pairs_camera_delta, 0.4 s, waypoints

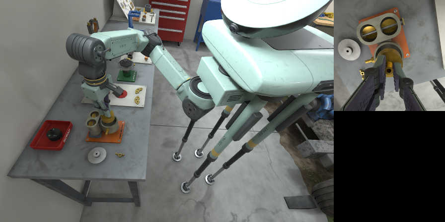R -234 -4 575, -11 63 77, 31 -71 63, 11. Base. Camera 1500, 11 -63 -77

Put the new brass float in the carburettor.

position x=-6 y=+32 z=+39 rotation rx=-0.1 ry=+0.0 rz=+0.0 grip=-4 | base forward=+0 left=+0 turn_left=+0.0
